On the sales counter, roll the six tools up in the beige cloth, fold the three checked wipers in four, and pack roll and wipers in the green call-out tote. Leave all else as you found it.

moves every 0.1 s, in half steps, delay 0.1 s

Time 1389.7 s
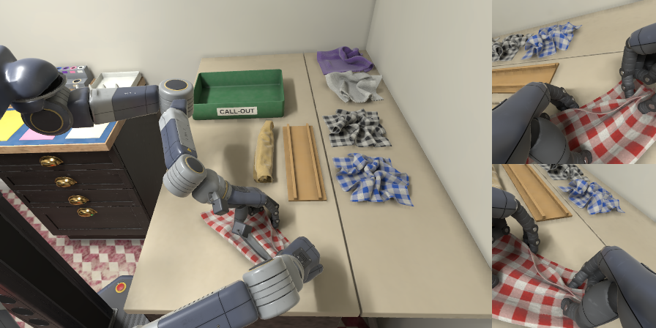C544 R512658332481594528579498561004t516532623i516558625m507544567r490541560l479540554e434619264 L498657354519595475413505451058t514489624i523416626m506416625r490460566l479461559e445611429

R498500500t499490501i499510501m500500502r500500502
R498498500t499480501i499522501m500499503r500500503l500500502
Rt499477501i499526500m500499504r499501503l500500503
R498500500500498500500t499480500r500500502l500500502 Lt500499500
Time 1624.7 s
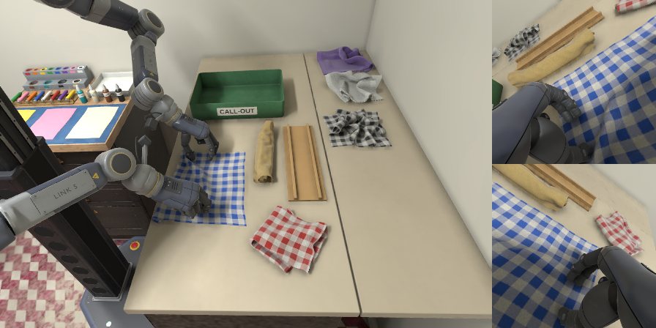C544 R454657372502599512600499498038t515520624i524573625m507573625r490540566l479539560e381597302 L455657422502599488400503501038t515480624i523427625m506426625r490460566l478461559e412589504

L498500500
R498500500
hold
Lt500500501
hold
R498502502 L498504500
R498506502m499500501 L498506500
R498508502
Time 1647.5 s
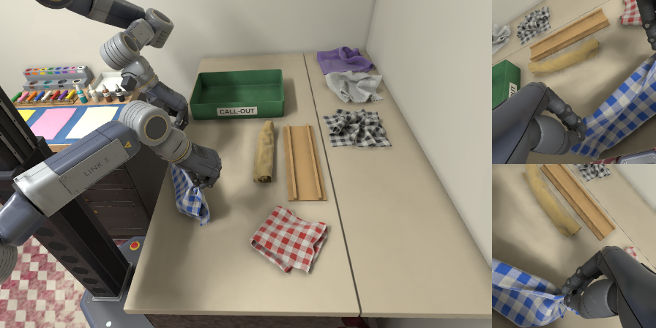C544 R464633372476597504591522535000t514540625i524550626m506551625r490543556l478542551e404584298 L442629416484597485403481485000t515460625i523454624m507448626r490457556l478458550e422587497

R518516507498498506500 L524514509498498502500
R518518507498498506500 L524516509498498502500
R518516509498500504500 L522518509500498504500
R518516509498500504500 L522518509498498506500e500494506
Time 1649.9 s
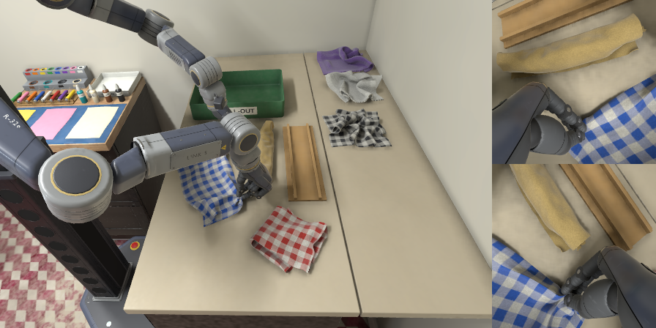C544 R487655381452588494582546534000t514540625i524550626m506551625r490543556l478542551e431581325 L471655426459588475414454479000t515460625i523454624m507448626r490457556l478458550e422587497

hold
hold
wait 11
R500500500500500502500 L500500502500500502500
R504500500 L504500502
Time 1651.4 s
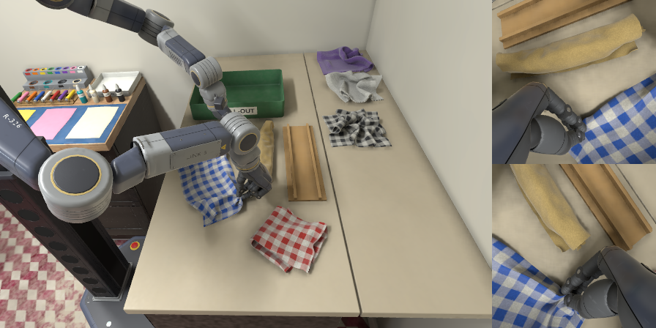C544 R487655381452587494581547534000t514540625i524550626m506551625r490543556l478542551e432581325 L471655426458588475414453479000t515460625i523454624m507448626r490457556l478458550e422587497

R508500502500498504500 L508500502500500504500
R510502504500498504500 L512500504498500504500
R512502504498500504500 L514502507498500506500
R514502505498500506500 L516502507500502506500
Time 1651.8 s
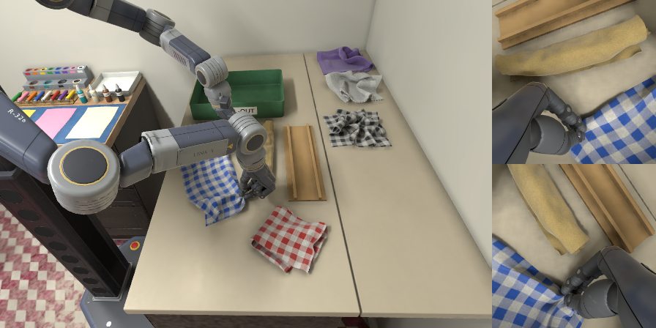C544 R490655382449586493580550534000t514540625i524550626m506551625r490543556l478542551e434580330 L474655427455586474416450480000t515460625i523454624m507448626r490457556l478458550e424586496

R516500505498498506500 L516500505500502506500
R514500505498500504500 L514500505498500506500
R512502504498500504500 L514502505498500504500
R510502504498498504500 L512500504500500504500
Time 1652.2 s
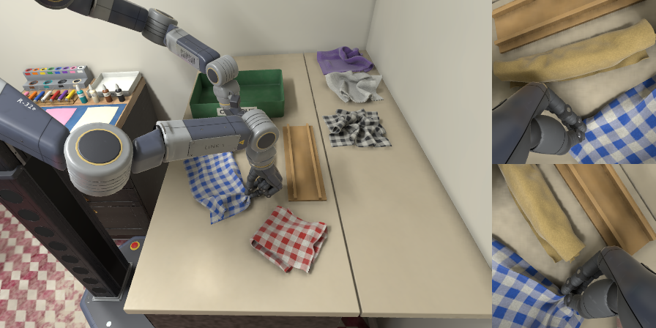C544 R494656383445583492577554534000t514540625i524550626m506551625r490543556l478542551e438578337 L478656429451583474418446481000t515460625i523454624m507448626r490457556l478458550e426585494

R508498504500500504500 L508498504500500504500
R504498502 L506500502
R500500500500500500500
hold
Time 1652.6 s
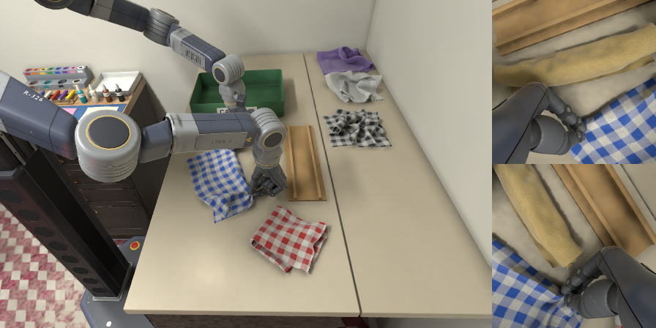C544 R495656383444582491576556534000t514540625i524550626m506551625r490543556l478542551e439577341 L480656429449582474419444481000t515460625i523454624m507448626r490457556l478458550e427585493

hold
hold
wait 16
R494494498500500498500 L496494500500500498500
R492488498502500496500 L492488500500500496500e502492506
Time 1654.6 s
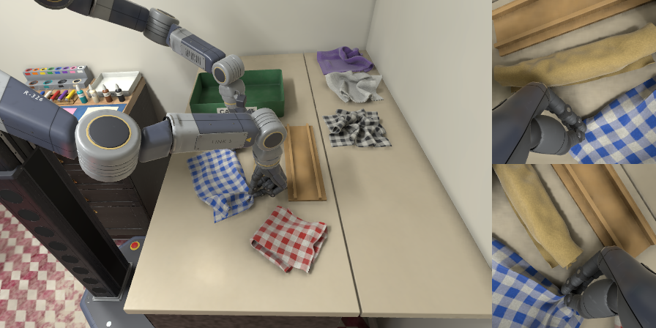C544 R495656383444583491576555534000t514540625i524550626m506551625r490543556l478542551e439577341 L480655429450583474419445481000t515460625i523454624m507448626r490457556l478458550e427585493

R490480496502502492500 L488480498502498492500
R486472493502502488500 L486472495504498488500
R482466493505502486500e482500441 L482466493505498484500
R482462493507502484500e480498441 L482464493505498482500
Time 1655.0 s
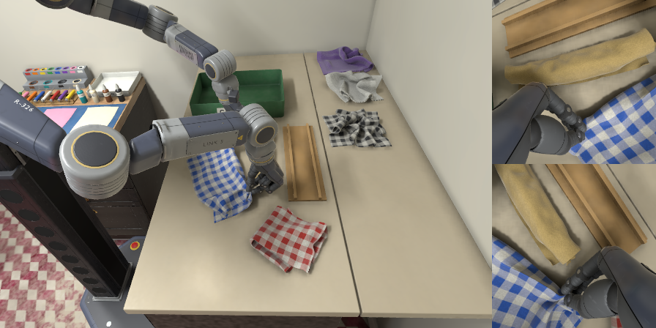C544 R494651383450586494580549534000t514540625i524550626m506551625r490543556l478542551e437578333 L478651429456586475415451479000t515460625i523454624m507448626r490457556l478458550e426584495

R482458491507502482500 L482462493505500482500
R484460491507504482500 L484460493505500482500
R484460489505504484500 L490460492505500484500
R486460487505506484500 L496460488505502484500e512484502
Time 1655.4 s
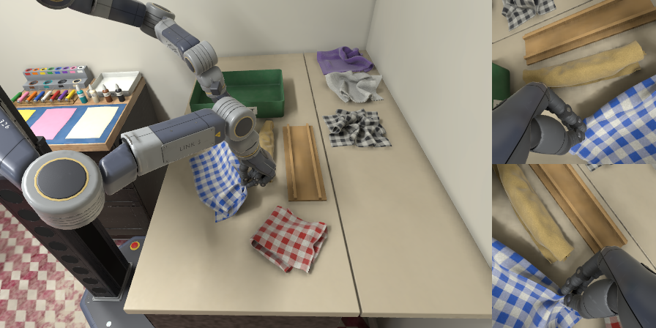C544 R491643381462593499587536534000t514540625i524550626m506551625r490543556l478542551e431578320 L475643427469593478409464477000t515460625i523454624m507448626r490457556l478458550e424583499

R491460484505508486500 L501460486505504484500e516480499
R491460482505510486500 L503460484505504486500
R491458482505512486500 L507458484503506486500
R491458480505510486500 L507458484503506484500
